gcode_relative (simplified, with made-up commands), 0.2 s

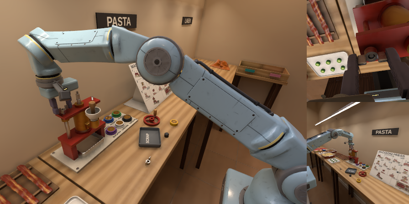R 731 122 231, -1 1 -100, -3 -100 0, 37. Base. Camera 266 385 528, 38 -79 -48, -88 -46 7

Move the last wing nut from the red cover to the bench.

G91 G1 X0.1 Y-0.2 Z5.0 A0.0 B0.0 C0.0 S0.0
